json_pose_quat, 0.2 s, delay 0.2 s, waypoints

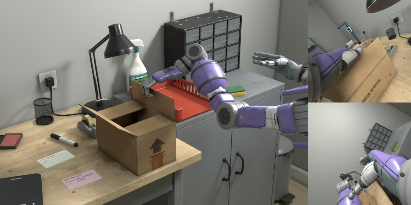R 475 36 357, 48 86 17, 87 -48 -8, 96, tips 15 -12 123, 21 106 124, 4 106 125, -13 107 122. L 645 380 216, 7 27 -96, -23 -93 -28, 0, tips 64 -96 80, 23 -80 105, 5 -84 111, -14 -78 105. Camera -928 1204 998, 81 -42 -41, -47 -88 -2
{"right": {"position": [0.475, 0.036, 0.357], "rotation": [0.412, -0.567, -0.302, -0.646], "gripper": 0.096, "thumb": [0.015, -0.012, 0.123], "index": [0.021, 0.106, 0.124], "middle": [0.004, 0.106, 0.125], "ring": [-0.013, 0.107, 0.122]}, "left": {"position": [0.645, 0.380, 0.216], "rotation": [0.138, -0.983, 0.117, -0.018], "gripper": 0.000, "thumb": [0.064, -0.096, 0.080], "index": [0.023, -0.080, 0.105], "middle": [0.005, -0.084, 0.111], "ring": [-0.014, -0.078, 0.105]}}

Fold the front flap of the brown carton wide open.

{"left": {"position": [0.655, 0.327, 0.202], "rotation": [0.140, -0.983, 0.113, -0.019]}}
